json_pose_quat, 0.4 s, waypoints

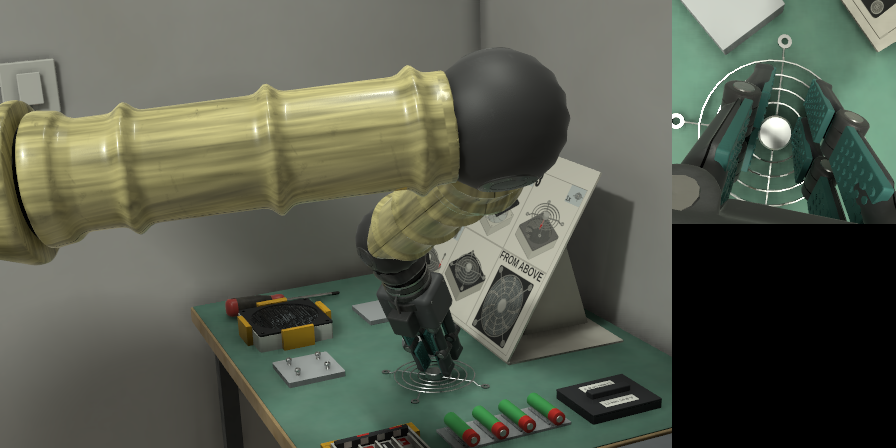R 796 -101 38, 47 17 -87, 33 -94 0, 25. Base. Camera -109 -1119 631, 57 78 -28, 80 -60 -6
{"arm": {"position": [0.796, -0.101, 0.038], "rotation": [0.044, -0.952, -0.163, -0.254], "gripper": 0.025}, "base": [0.000, 0.000, 0.000]}

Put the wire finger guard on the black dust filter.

{"arm": {"position": [0.793, -0.091, 0.078], "rotation": [0.045, -0.952, -0.163, -0.255], "gripper": 0.000}}
